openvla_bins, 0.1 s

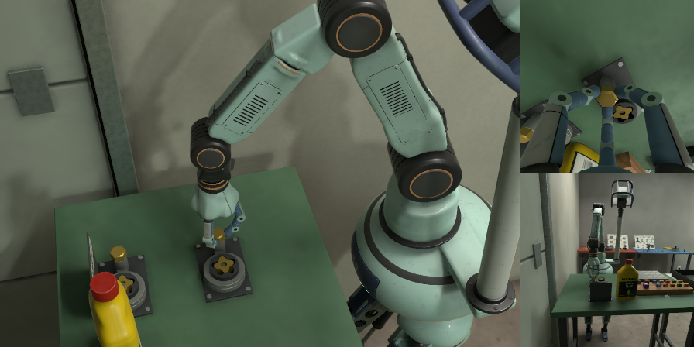R -88 121 1415, 0 69 72, 69 52 -50, 25, tips 0 -21 147, 18 10 147, -17 10 148. Base. Camera 1172, -1 -69 -72

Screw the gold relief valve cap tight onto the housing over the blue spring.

128 128 128 128 128 128 15 128 130 127 126 126 127 131 127 127 128 128 128
